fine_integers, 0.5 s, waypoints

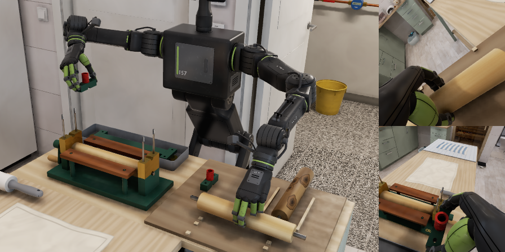R 479 -221 1120, 2 50 -87, 100 -3 0, 74, tips 16 3 124, 23 92 125, 6 92 125, -10 43 56, -22 42 51. L 655 429 916, -1 0 -100, -100 4 1, 42, tips 15 -18 125, 24 -75 125, 6 -75 125, -10 -40 59, -21 -40 54. Base. Camera 1625 722 1648, -82 -39 -42, -45 90 3
47887,-22131,111968,-19576,-19064,-5261,7397,1554,329,12426,2306,9229,12541,638,9224,12521,-1014,4319,5570,-2186,4160,5073,65525,42865,91634,21715,-22633,-53,4195,1512,-1794,12455,2409,-7482,12530,632,-7496,12539,-954,-4049,5899,-2122,-4023,5390,0,0,0

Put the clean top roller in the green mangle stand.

47751,-22208,112060,-19570,-19062,-5288,5944,1700,3626,12028,2249,7548,12555,712,7616,12345,-1028,4348,5554,-2143,4161,5067,65171,39899,102519,21733,-22647,-23,2712,1926,-6269,10730,2167,-5147,11852,535,-5155,11696,-1051,-4218,5658,-2130,-4145,5145,19,4,-1
